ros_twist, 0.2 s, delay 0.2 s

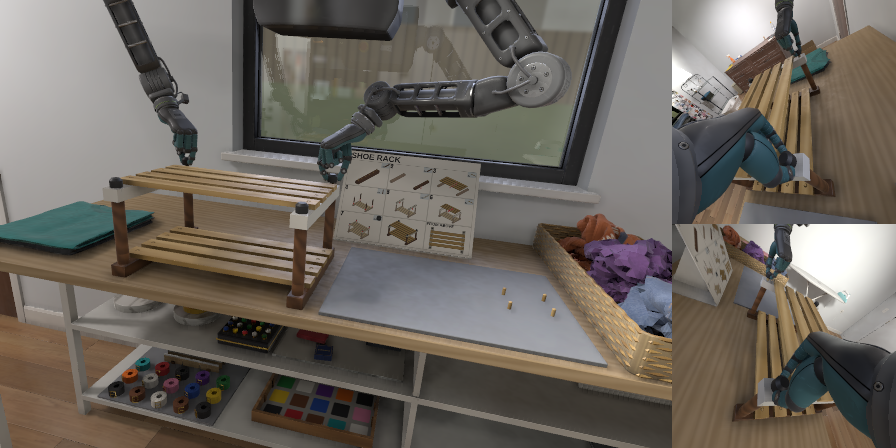R 6 -378 231, 0 1 -100, 45 89 1, 10, tips 15 29 124, 15 64 125, 7 45 62, -10 43 55. L 4 43 233, -1 -1 -100, -45 89 -1, 10, tips 15 -30 124, 15 -66 125, 7 -45 63, -10 -43 56. Base. Camera 986 254 426, -93 -18 -31, -22 97 8

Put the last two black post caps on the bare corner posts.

right_twist: {linear: {x: -0.001, y: 0.000, z: -0.016}, angular: {x: 0.00, y: 0.00, z: 0.00}}
right_gripper: {position: 0.000}
right_thumb: {thumb_x: 0.000, thumb_y: 0.000, thumb_z: 0.000}
right_index: {index_x: 0.000, index_y: 0.000, index_z: 0.000}
right_middle: {middle_x: 0.000, middle_y: 0.000, middle_z: 0.000}
right_ring: {ring_x: 0.000, ring_y: 0.000, ring_z: 0.000}
left_twist: {linear: {x: 0.001, y: 0.000, z: -0.017}, angular: {x: 0.00, y: 0.00, z: 0.00}}
left_gripper: {position: 0.000}
left_thumb: {thumb_x: 0.000, thumb_y: 0.000, thumb_z: 0.000}
left_index: {index_x: 0.000, index_y: 0.000, index_z: 0.000}
left_middle: {middle_x: 0.000, middle_y: 0.000, middle_z: 0.000}
left_ring: {ring_x: 0.000, ring_y: 0.000, ring_z: 0.000}
cmd_vel: {linear: {x: 0.000, y: 0.000}, angular: {z: 0.00}}
